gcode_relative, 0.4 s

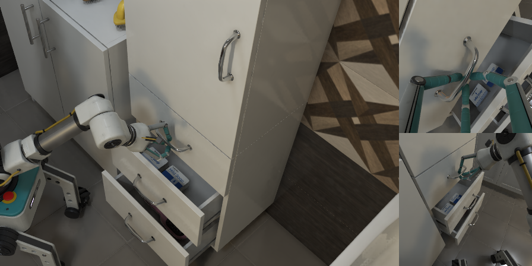R 577 96 464, 45 52 -73, -47 -56 -68, 14, tips 0 -13 200, 12 8 199, -11 7 200. Camera 703 -841 1680, -2 63 -78, 99 10 6

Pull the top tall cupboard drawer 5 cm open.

G91 G1 X0.0 Y0.0 Z0.0 A0.0 B0.0 C0.0 S1.2
M100 (thumb) 0.0 2.3 0.1
M100 (index) -4.9 -3.7 0.0
M100 (middle) 6.5 -2.4 0.0
